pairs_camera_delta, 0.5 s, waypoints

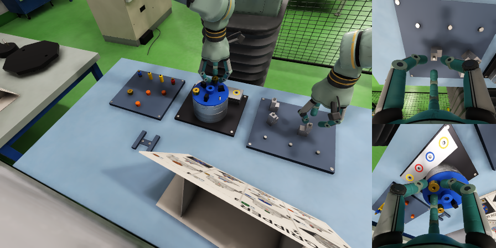R 104 -169 696, 11 60 80, -12 80 -59, 31, tips 0 -23 146, 20 12 146, -21 12 146. L 396 -17 601, 10 60 79, -98 18 -1, 31, tips 0 24 146, 21 -12 146, -20 -12 146. Base. Camera 590, -10 -60 -79

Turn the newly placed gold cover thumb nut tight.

R: position x=+0 y=+2 z=+4 rotation rx=-2.3 ry=-14.0 rz=-18.5 grip=+1 thumb thumb_x=+0 thumb_y=+0 thumb_z=+0 index index_x=+0 index_y=+0 index_z=+0 middle middle_x=+0 middle_y=+0 middle_z=+0 | L: position x=+0 y=+0 z=+0 grip=+1 thumb thumb_x=+0 thumb_y=+0 thumb_z=+0 index index_x=-1 index_y=+0 index_z=+0 middle middle_x=+0 middle_y=+0 middle_z=+0 | base forward=+0 left=+0 turn_left=+0.0
